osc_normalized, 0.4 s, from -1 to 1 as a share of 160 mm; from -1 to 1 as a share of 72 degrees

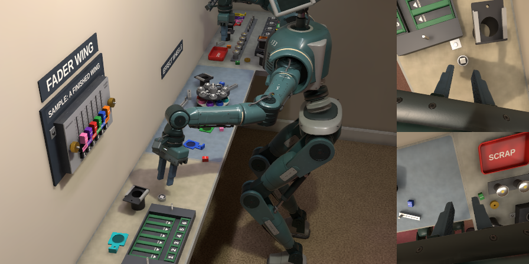R 383 -268 1018, -1 0 -100, 0 -100 0, 32. L 367 754 934, 14 22 -96, 86 -51 1, 32. Base. Camera -32 1954 1885, 20 -83 -53, -97 -24 0

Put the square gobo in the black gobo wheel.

[0.000, 0.000, 0.000, 0.000, 0.000, 0.000, 0.41, 0.038, 0.061, -0.255, 0.000, 0.000, 0.000, 0.41, 0.000, 0.000, 0.000]
